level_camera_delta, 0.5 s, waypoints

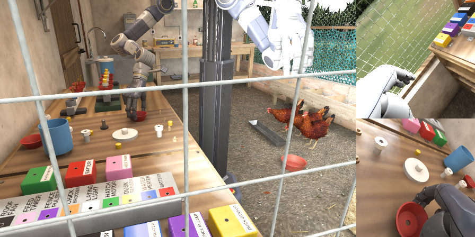R -170 333 887, 0 100 0, -37 0 -93, 63, tips 15 9 124, 23 87 126, 6 87 125, -10 40 63, -21 39 56. L 276 111 623, 0 100 0, 11 0 99, 96, tips 15 12 123, 21 -106 124, 4 -106 125, -13 -107 122, -28 -104 102. Base. Camera 1221, -1 38 93, 100 2 0

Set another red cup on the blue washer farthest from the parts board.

R476411527500516500484t500512499i500493500m500492500r500500496l500500497 L500500500 B500500500
